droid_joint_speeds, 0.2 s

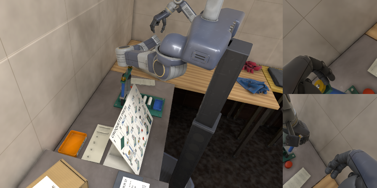R joints 82 72 -55 90 96 -96 -39, 423 -404 1237, 0 1 -100, 71 70 0, 42, tips 15 18 125, 24 76 125, 7 75 125, -10 41 66, -22 39 59. L joints -25 71 -87 62 35 -91 100, 454 -189 1045, 0 0 -100, -98 -18 0, 40, tips 15 -19 124, 24 -74 125, 7 -74 125, -10 -40 66, -22 -39 60. Torso joints 756. Base. Camera -120 824 1744, 34 -70 -63, -85 -51 10

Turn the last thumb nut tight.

[0.02, 0.00, 0.01, 0.02, 0.01, -0.01, 0.00, 0.56, 0.000, 0.000, 0.000, 0.000, 0.000, 0.000, 0.000, 0.000, 0.000, 0.000, 0.000, 0.000, 0.000, 0.000, 0.000, 0.59, -0.05, -0.14, 0.57, -0.07, 0.38, -0.57, 0.57, 0.000, 0.000, 0.000, 0.000, 0.000, 0.000, 0.000, 0.000, 0.000, 0.000, 0.000, 0.000, 0.000, 0.000, 0.000, 0.000, 0.000, 0.000, 0.00]
